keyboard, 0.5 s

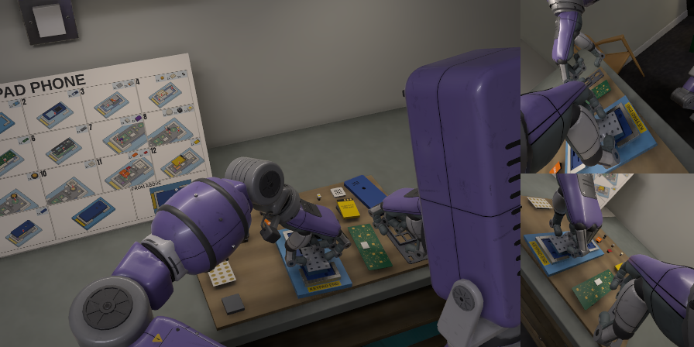R 241 716 685, 0 100 -1, -65 0 76, 26, tips 16 19 107, 16 75 108, 6 44 75, -10 40 66. L 99 735 658, 0 100 -1, -96 0 -26, 19, tips 16 -23 107, 17 -70 108, 6 -44 73, -10 -40 65. Base. Camera 761, 0 63 78, 100 0 0

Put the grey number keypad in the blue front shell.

R> x1 L> f3 w1 k6 q1 l2 x1
